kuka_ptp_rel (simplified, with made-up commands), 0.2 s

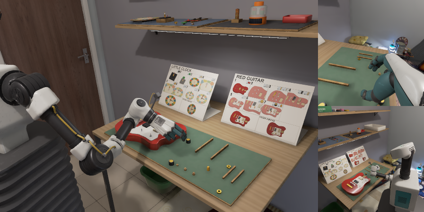R joints 3 35 101 -20 -99 123, 401 -546 917, 39 -39 -84, -47 -87 18, 59, tips 15 10 124, 24 83 125, 7 84 125, -10 40 66, -21 39 60. Torso joints 348. Base. Camera -480 -915 1504, 81 42 -41, 43 -90 -8

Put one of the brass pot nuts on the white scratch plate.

GRIP(60.3)
SET_thumb({thumb_x 0.1, thumb_y -7.1, thumb_z 1.0})
SET_index({index_x -2.0, index_y 8.3, index_z 1.0})
SET_middle({middle_x -2.1, middle_y -19.8, middle_z -8.1})
